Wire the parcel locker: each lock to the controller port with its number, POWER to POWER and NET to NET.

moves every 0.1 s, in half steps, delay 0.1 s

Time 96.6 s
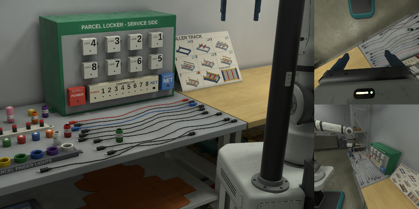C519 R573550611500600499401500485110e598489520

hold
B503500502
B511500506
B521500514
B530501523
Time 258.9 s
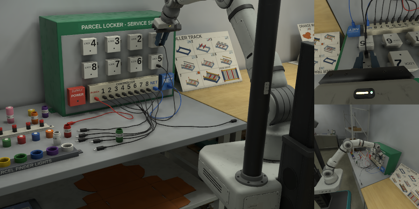C519 R505588701475588539416500446021e564523595

R552474433500512500500
R569498423500524500500
R578524423500536500500
R580546431499542498500
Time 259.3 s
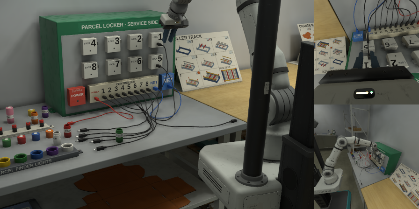C519 R516585688479588543410500457021e573513579

R579556436497546499500
R577560442498548501500
R577560445500550500500
R576562447499550498500
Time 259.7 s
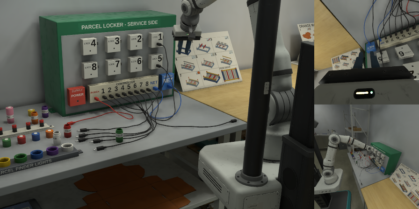C519 R533596675494588547401500489021e578508570

R574564448499550498500
R574564448500550500500
R574564448500552500500
R575564450500552500500
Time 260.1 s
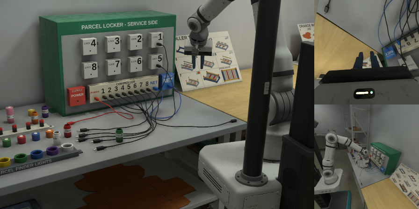C519 R549610664511588546403500524021e579507567

R573566451500550500500
R573566451500550500500
R572568449500550500500
R571572450500550500500
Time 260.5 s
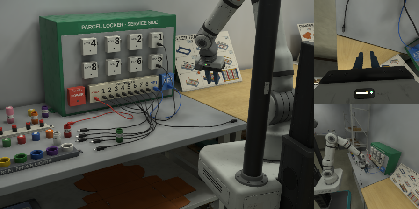C519 R565624654527588539418500557021e579508570

R572576452500548500500
R561578458498542501500
R547574466498534501500
R531562478500522500500
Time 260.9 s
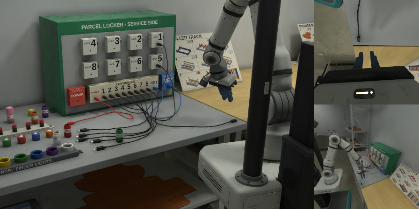C519 R579639645538588528440500580021e577512580

R518548487500512500500
R508530493
R502512499
hold
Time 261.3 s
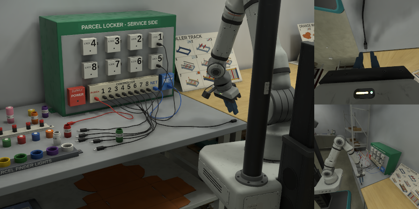C519 R582648643540588525447500585021e576515585

hold
R500502500
R502518499500502500500
R503536498500504500500
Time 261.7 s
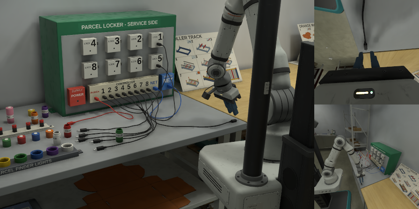C519 R582650642540588525447500585021e575515587

R503540501500504500500
R500532500
R500520500
R500514500
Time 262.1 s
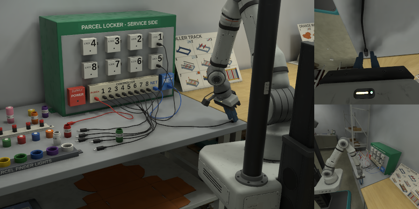C519 R583657642540588524449500586021e573519593

hold
hold
hold
R502500499500500500479
hold
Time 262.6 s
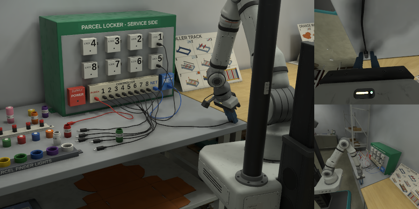C519 R583658643540588524449500586021e573520593

hold
R500500500
hold
hold
R498496501
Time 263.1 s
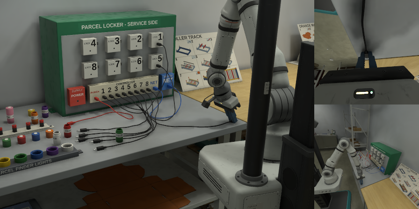C519 R583658642540588524449500586011e573520593

R495478499
R488454500500496500500
R477428504500488500500
R461412513500480500500
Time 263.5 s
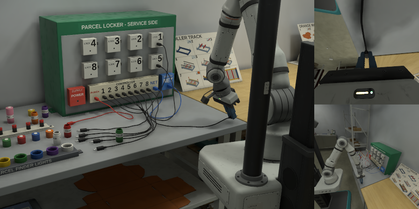C519 R580649643539588526445500584011e574515586

R443408521499470498500
R428414527499460498500
R417428529500452500500
R410442528500450500500
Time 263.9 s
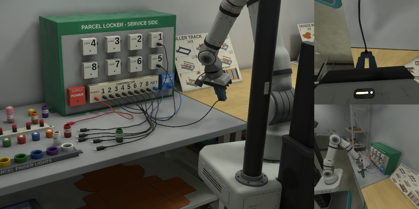C519 R566631648531588535425501566011e576509572

R403456524500448500500
R399466521500448500500
R397474518501448502500
R394480517501448502500
